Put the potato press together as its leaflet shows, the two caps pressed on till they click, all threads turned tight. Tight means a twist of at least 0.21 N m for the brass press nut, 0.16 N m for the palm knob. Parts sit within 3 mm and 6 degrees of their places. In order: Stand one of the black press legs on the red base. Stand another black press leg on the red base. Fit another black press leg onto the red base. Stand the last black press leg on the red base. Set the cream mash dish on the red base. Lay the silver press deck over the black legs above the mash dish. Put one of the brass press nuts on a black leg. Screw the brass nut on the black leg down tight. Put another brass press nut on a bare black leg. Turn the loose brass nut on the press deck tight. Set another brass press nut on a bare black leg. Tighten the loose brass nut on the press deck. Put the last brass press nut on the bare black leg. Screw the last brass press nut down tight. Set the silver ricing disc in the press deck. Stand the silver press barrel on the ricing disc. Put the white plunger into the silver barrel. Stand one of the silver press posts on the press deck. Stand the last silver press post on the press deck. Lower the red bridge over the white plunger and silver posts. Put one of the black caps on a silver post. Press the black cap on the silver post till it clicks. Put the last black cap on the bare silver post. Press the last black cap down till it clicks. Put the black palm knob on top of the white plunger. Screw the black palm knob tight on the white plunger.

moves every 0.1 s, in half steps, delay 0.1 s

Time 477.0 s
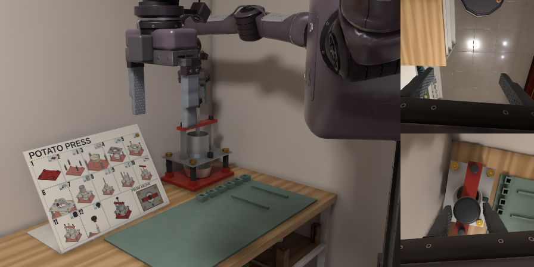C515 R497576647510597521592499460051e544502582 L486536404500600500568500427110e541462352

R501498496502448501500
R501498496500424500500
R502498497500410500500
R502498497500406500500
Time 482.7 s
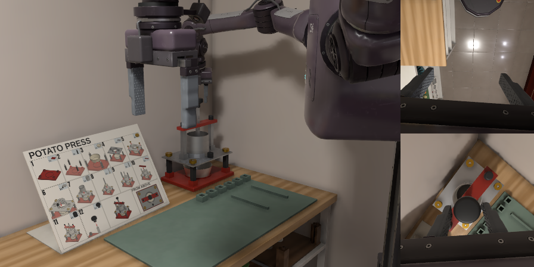C515 R497576647494597523596499527051e561497589 L485536404500600500568500427110e540462352

R502498497502406501500
R502498497502404501500
R499496494500404500500
R499496494500406500500
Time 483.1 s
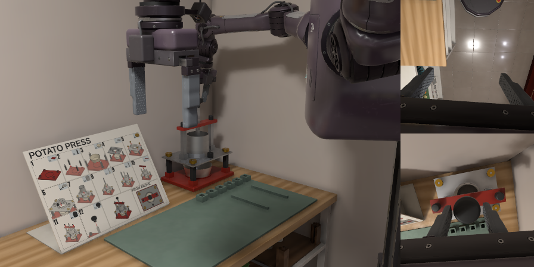C515 R497576647481597515562500578051e567501591 L486536404500600500568500427110e540462352

R501498496500406500500
R504498495500404500500
R504498495500406500487e416506479
R502496494502430501500
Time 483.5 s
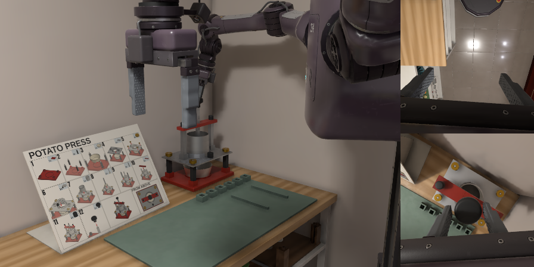C515 R497576647476597499495500600051e557500588 L485536404500600500568500427110e540462352

R499496494502468501500
hold
hold
hold
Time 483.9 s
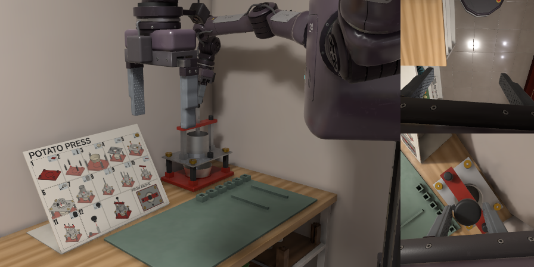C515 R496576647477597494473500596042e553501586 L485536404500600500568500427110e540462352

hold
R505502496500524500500
R505502496498564499495
R505502496498588499500
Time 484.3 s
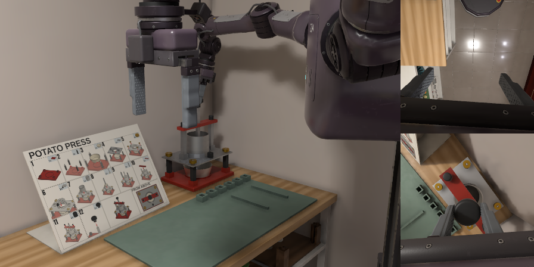C515 R496576647476597499495500600042e559501589 L485536404500600500568500427110e540462352

R505502496500594500500
R505502496498596499500
R505502496498596499500
R504502495498596499500
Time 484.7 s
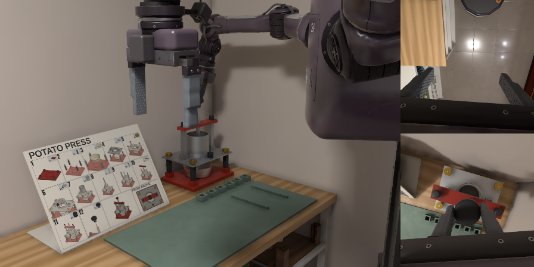C515 R497576647480597513554500584042e567503591 L486536404500600500568500427110e540462352

R504502495498596499500
R505502496498596499500e457492488
R505502496500596500500
R506502495500596500500
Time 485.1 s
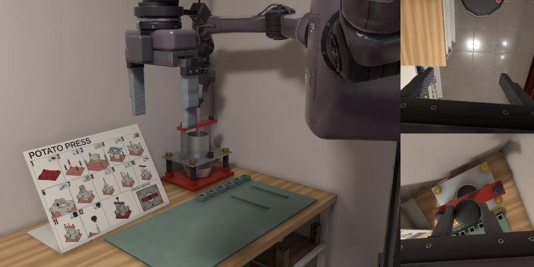C515 R497576647494597523596500528042e560502589 L485536404500600500568500427110e540462352

R505502494500596500500
R504502495500578500500
R504502495498552499500
R505502494498534499500
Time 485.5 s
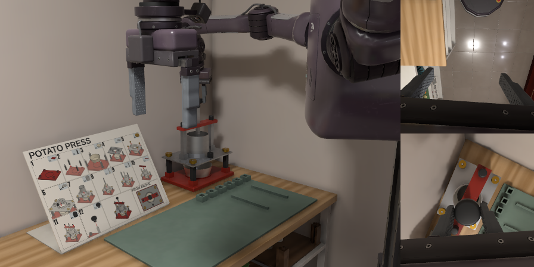C515 R497576647509597522593500464042e545503583 L485536404500600500568500427110e540462352

R505504494500528500500e452504470
R505504494500528500500e446512466
R505504494500528500500e434526455 Le496498505
R502502494500526500510e447524461 Le498498506
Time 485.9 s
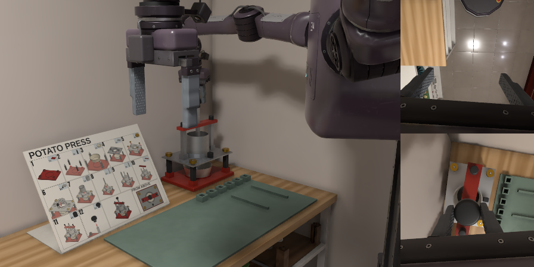C515 R498576647513597520585500447042e535505577 L486536404500600500568500427110e540462352

R500502493500518497509
R502502494498508499500
hold
R505502494500500500500
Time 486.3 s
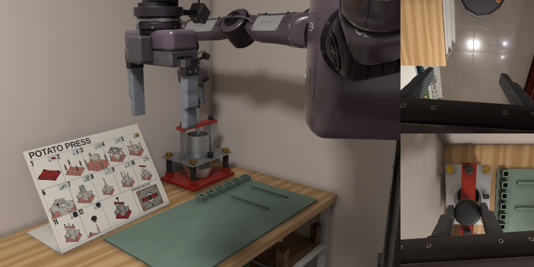C515 R497576647515597518579499438044e531506574 L485536404500600500568500427110e540462352

hold
hold
R506498495500486500500e526478519
R506498495500468500500e556460538
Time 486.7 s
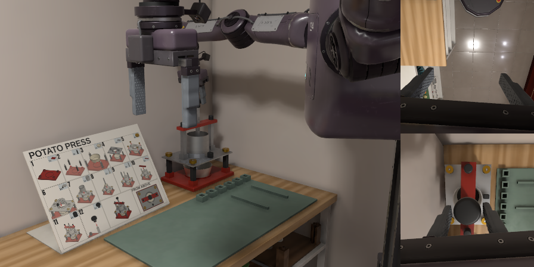C515 R497577647515597519581499442051e534504576 L485536404500600500568500427110e540462352

R506494495500458500500e570470543
R504492495502456501500e560488533
R502494497500444500500e557492527
R501498496500424500500
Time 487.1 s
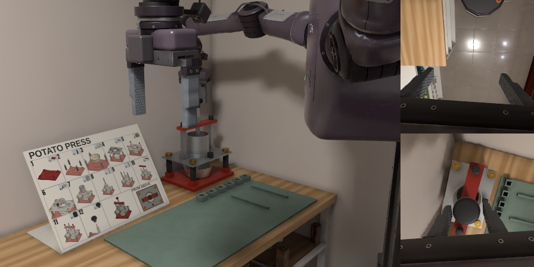C515 R497576647508597523595500468051e549499585 L486536404500600500568500427110e541462352

R501498496500410500500
R501498496500406500500
R502498497500406500500
R502498497499406502500
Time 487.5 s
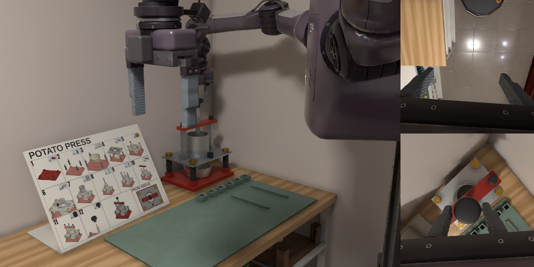C515 R497576647491597522591499542051e564499590 L486536404500600500568500427110e540462352

R501498496499406502500
R501498496500406500500
R501498496500406500500
R502496494500404500500e474504496
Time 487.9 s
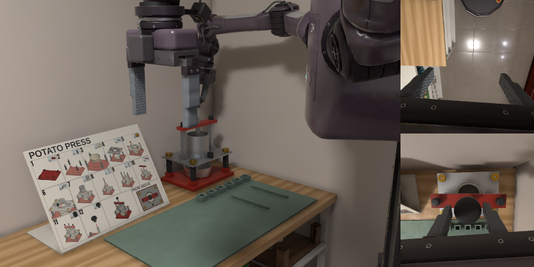C515 R497577647478597510541500591051e566500590 L486536404500600500568500427110e540462352

R502496494502404501500
R504500495500406500500
R502498497500428500487
R499494494502464501500
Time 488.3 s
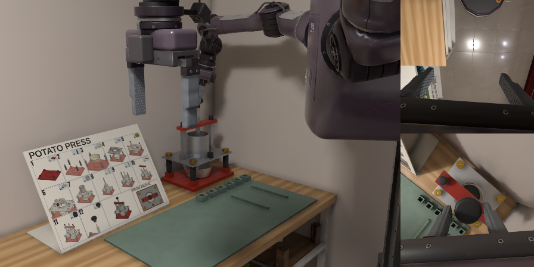C515 R497577647477597494477500597051e553500587 L486536404500600500568500427110e540462352

R502496494
hold
hold
hold
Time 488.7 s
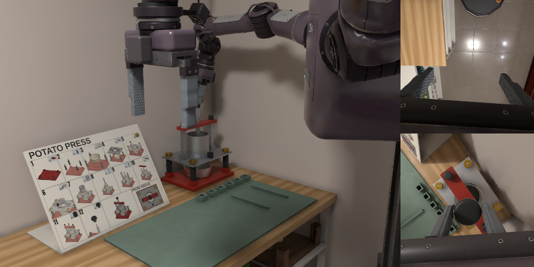C515 R497576647477597494473500596042e553500587 L486536404500600500568500427110e541462352

hold
R502498494500500500495
R504500495500522500500
R504500495500560500500
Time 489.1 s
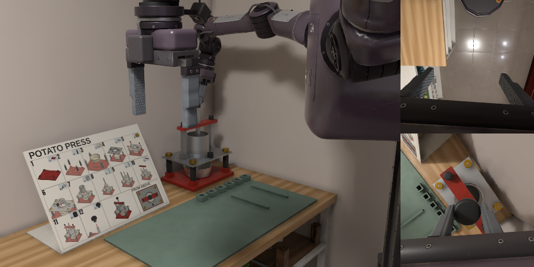C515 R496577647477597495479500598042e555500587 L485536404500600500568500427110e540462352

R505500496500586500500
R507502497500594500500
R504502498497596500500
R504502498498596499500
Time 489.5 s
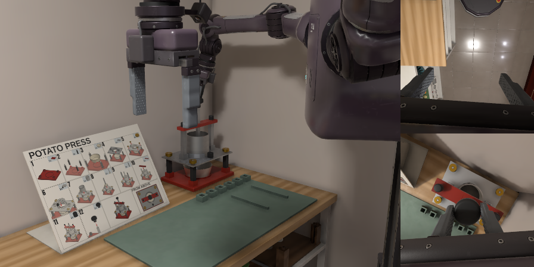C515 R497576647478597511545500589042e567503591 L486536404500600500568500427110e540462352

R502500497498594499500
R504500495498594499500
R505500496500596500500
R505500496500596500500e445490485
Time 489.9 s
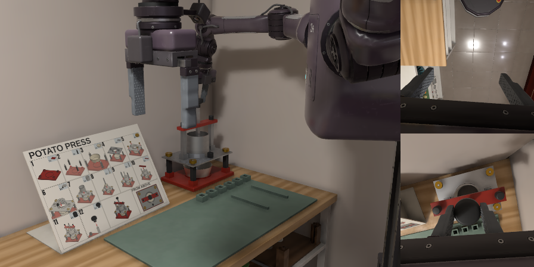C515 R497576647489597522589499546042e564503590 L485536404500600500568500427110e540462352

R505500496500594500500
R505500496498594499500
R504500495498580499500
R503500492500554500500
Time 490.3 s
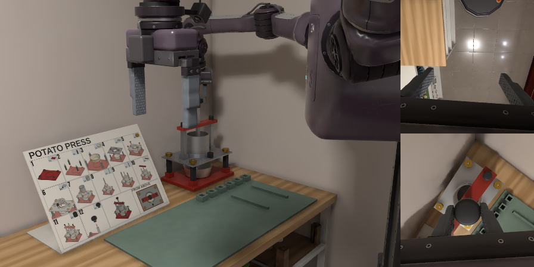C515 R497577648505597523598500478042e548502585 L486536404500600500568500427110e540462352

R505502494500534500500
R506502495500528500500e448508470
R506502495498528499500e440512464
R504502495498526499500e434526452
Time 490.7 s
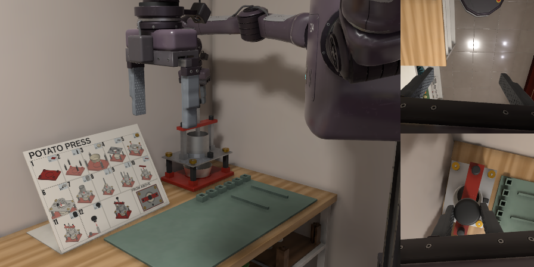C515 R497577647512597521586500449042e538503579 L486536404500600500568500427110e540462352

R502500494501526498510
R500500493501518498509
R504500495
hold
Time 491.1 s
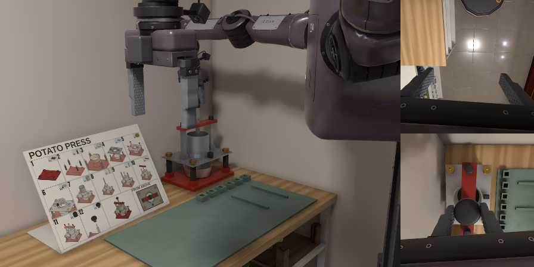C515 R497577647515597519579500439052e531507574 L485536404500600500568500427110e540462352

R508496496500500500500
hold
hold
hold
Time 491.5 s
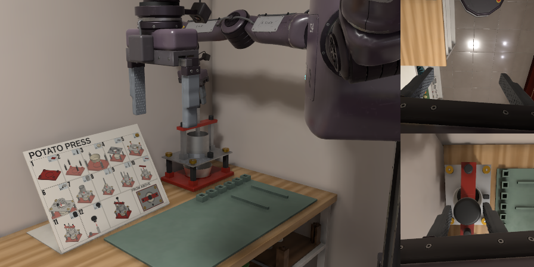C515 R497577647515597519579499438051e531507574 L486536404500600500568500427110e541462352

hold
hold
hold
R508498496500482500500e534472525
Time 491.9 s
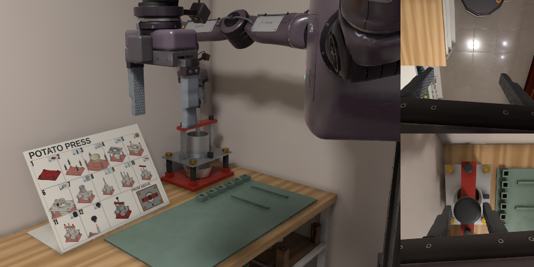C515 R497577647515597519579499438051e531507574 L485536404500600500568500427110e540462352

R506498495500464500500
R504494495499454502500
R504494495499452502500e553488529
R502496494500438500500
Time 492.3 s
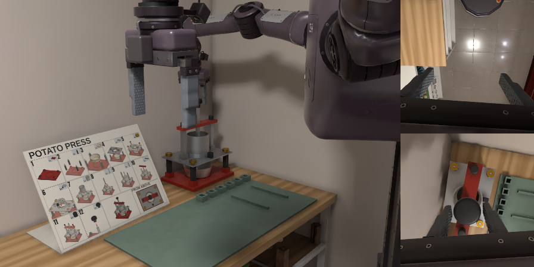C515 R497577647509597522594499466051e546499583 L486536404500600500568500427110e541462352

R501498496502420501500
R501498496502408501500
R501498496500406500500
R502498497500406500500
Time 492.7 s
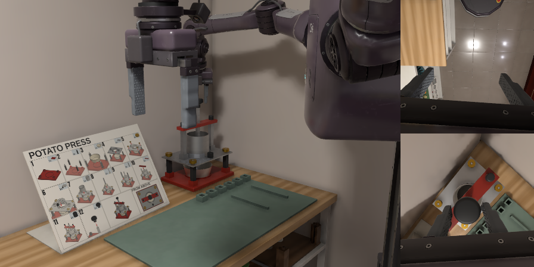C515 R497577647495597524597500522051e562499589 L485536404500600500568500427110e540462352

R501498496500406500500
R501498496500406500500e518516506
R501496496500406500500
R504498495500406500500
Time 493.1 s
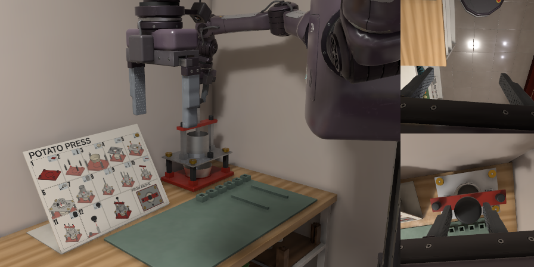C515 R497577647481597515559499580051e567501591 L486536404500600500568500427110e540462352

R501496496499404502500
R501498496500404500500
R502498494502408501497
R502496494502438501500
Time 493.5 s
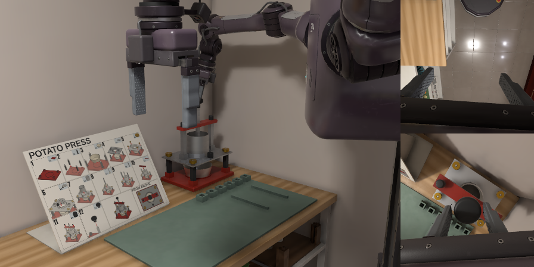C515 R497577647476597498492500600051e557500588 L486536404500600500568500427110e540462352

R501496496500476500500
R504496495500496500500
R506496495500500500497
hold
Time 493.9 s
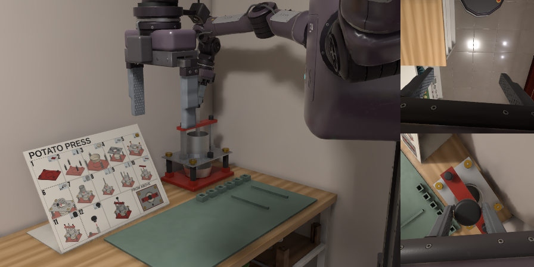C515 R496576647477597493473500596045e553500586 L485536404500600500568500427110e540462352

R505498496500500500497
hold
R501498496500500500497
hold
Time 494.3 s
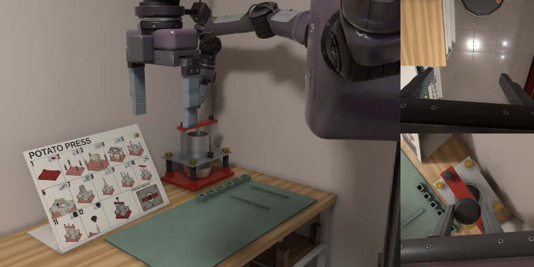C515 R497576647477597493473500596042e552500586 L486536404500600500568500427110e540462352

R504498495502502501500
R504502495500532500500
R505504496500570500500
R504502498500590500500
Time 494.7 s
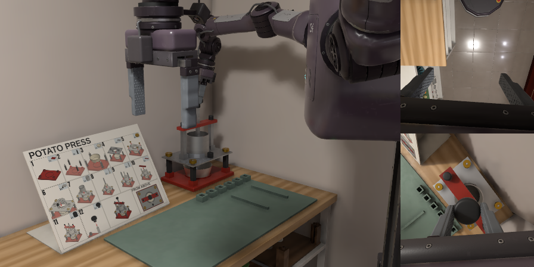C515 R496576647476597497489500599042e560501589 L485536404500600500568500427110e540462352

R504502498500596500500
R503502500500596500500
R502502497500596500500
R502502497498596499500
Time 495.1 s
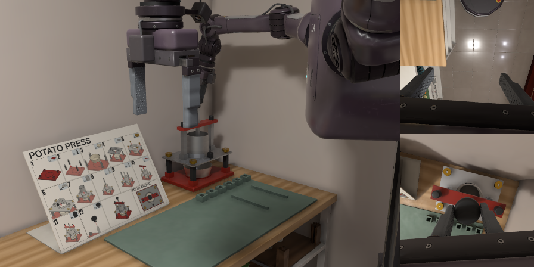C515 R497576647481597516564500577042e568503591 L486536404500600500568500427110e540462352

R505502496498598499500
R505502496500596500500
R505502496500596500500e442494485
R505502496498598499500
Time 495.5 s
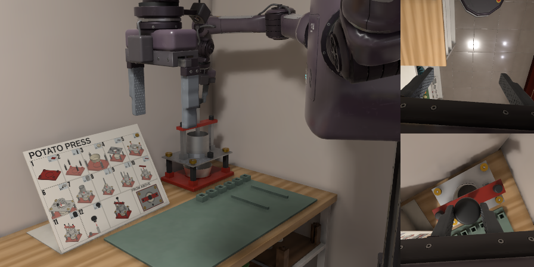C515 R497577647496597524598500517043e560502589 L486536404500600500568500427110e540462352

R505502496498598499500
R505500496501576498507
R505500496501548498500
R505500496500534500500
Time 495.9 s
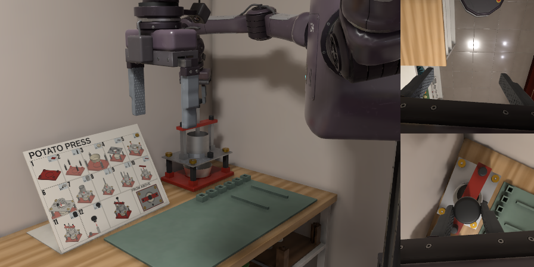C515 R497577647509597523594499467043e545503583 L485536404500600500568500427110e540462352

R506500495500530500500e448504470
R508500496500530500500e444510465
R505498496500528500500e440526459
R502498494502526501500
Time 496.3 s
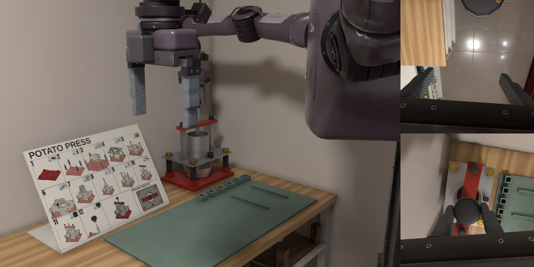C515 R497577647513597520585499447043e534505576 L486536404500600500568500427110e540462352

R503496492501518498500
hold
R507496493500504500507
hold
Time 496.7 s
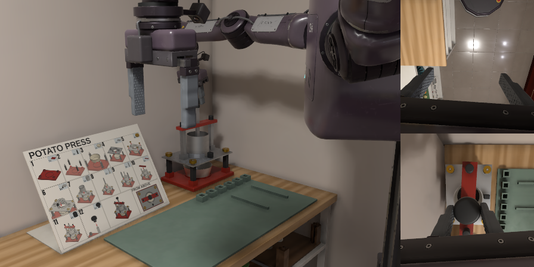C515 R497577647515597519579499439043e531507574 L485536404500600500568500427110e541462352

R507496493
hold
hold
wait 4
R509496491
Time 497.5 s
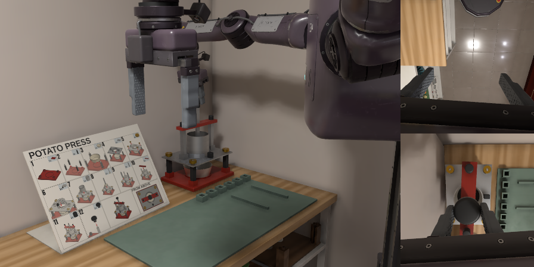C515 R497577648515597519579500439042e531507574 L485536404500600500568500427110e541462352

hold
hold
R511496491498482499500e539466528
R509496491500462500500e574450548
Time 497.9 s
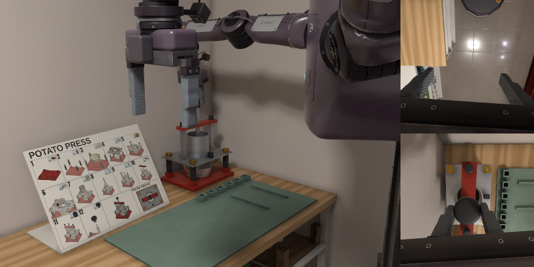C515 R497577648515597519580499440042e535503577 L485536404500600500568500427110e541462352

R506494492500466500500
R506494492500484500500
hold
hold
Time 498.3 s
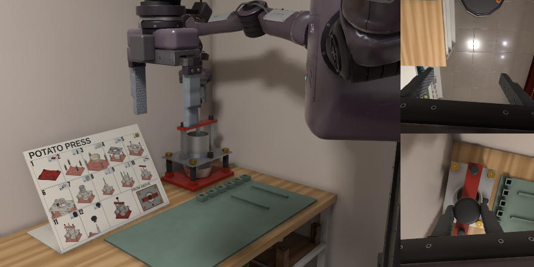C515 R498577647510597522590500456042e544499582 L486536404500600500568500427110e541462352

hold
hold
R505496496
R506496499
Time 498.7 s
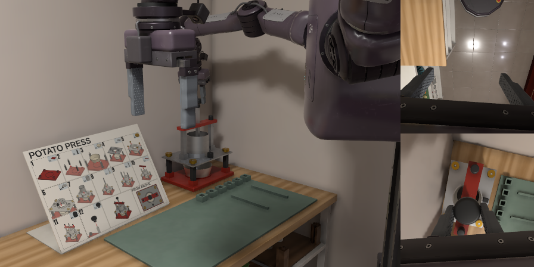C515 R497577647511597522590499456042e543499582 L485536404500600500568500427110e541462352

hold
hold
R503496492500500500517
hold
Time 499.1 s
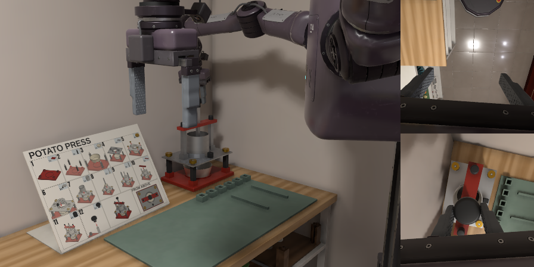C515 R497577647511597521590499456042e543500582 L485536404500600500568500427110e541462352

hold
hold
hold
hold
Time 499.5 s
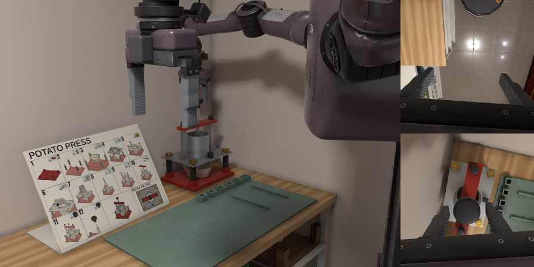C515 R497577647511597521590500456059e543499582 L486536404500600500568500427110e541462352

hold
hold
hold
R502498497
hold
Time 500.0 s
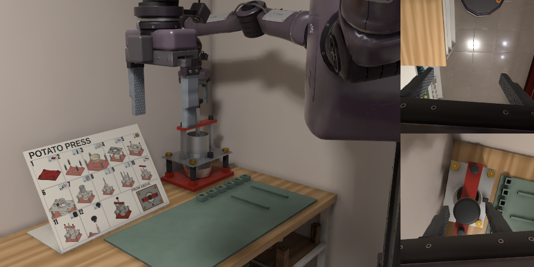C515 R497577647511597521590499456059e542500581 L485536404500600500568500427110e540462352

hold
R504496495
R502488494
R501478491500500500510
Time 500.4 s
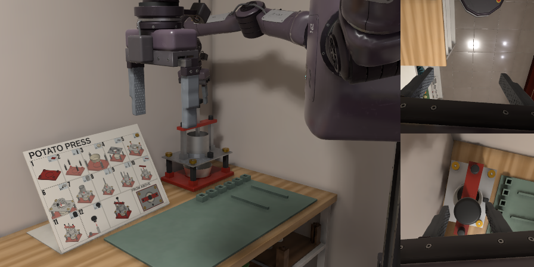C515 R497576647511597521590499456059e542500581 L485536404500600500568500427110e541462352

R503474490
R503474490
R503482492
hold
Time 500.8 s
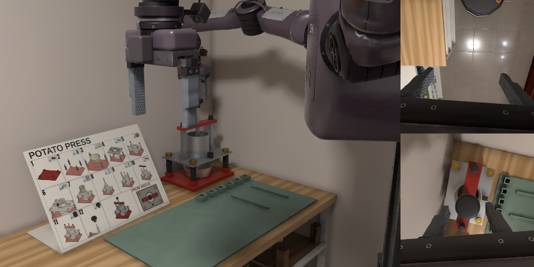C515 R496571646511597521590499456069e542497581 L486536404500600500568500427110e541462352

R504498495
hold
hold
hold
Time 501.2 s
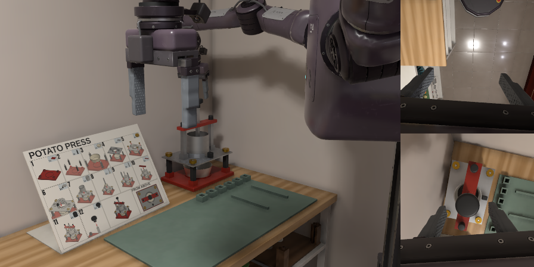C515 R496572646511597521590499456069e542497581 L485536404500600500568500427110e540462352

R505500496502482501497
R505506496502460501500
R506512499500446500500
R506514502500440500500
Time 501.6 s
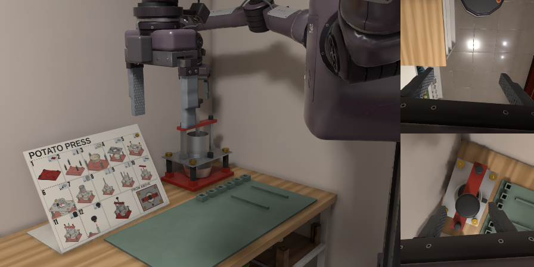C515 R497574647504597524599499486066e551496585 L486536404500600500568500427110e541462352

R503514502500436500497
R500512500500438500500
R500510500500452500497e523514509
R501506498500470500500e513520507
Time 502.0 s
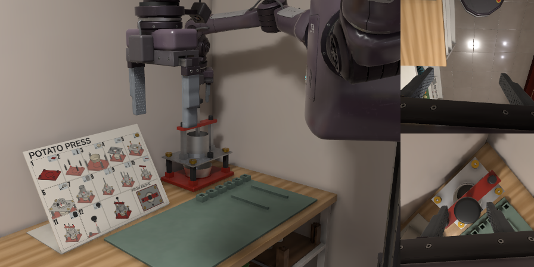C515 R497577647495597523596499526060e559498588 L485536404500600500568500427110e540462352

R502502497500490500497
R502498497502504501500
R502496497502506501497
R502496497500504500500
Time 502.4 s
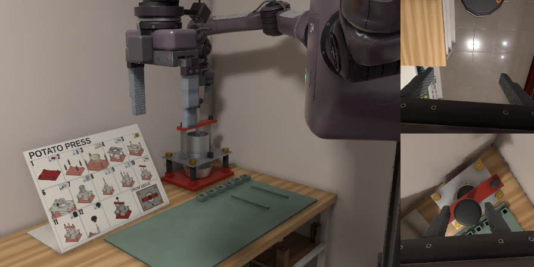C515 R497577648495597524597499526054e561499589 L485536404500600500568500427110e540462352

R502498497500502500497
hold
R505498496500500500497
hold
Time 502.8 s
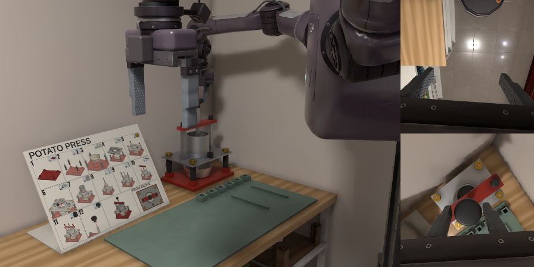C515 R497577647495597524597499526048e560499589 L485536404500600500568500427110e540462352

R502496497500500500497
hold
R502498497500500500497
hold
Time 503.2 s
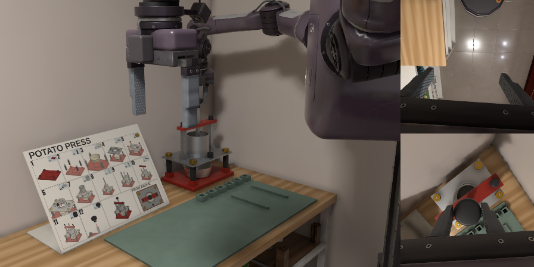C515 R497577648495597523597499526043e560499589 L486536404500600500568500427110e540462352

R502498497500500500497
hold
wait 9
R502498497500514500500
R502498497500526500500
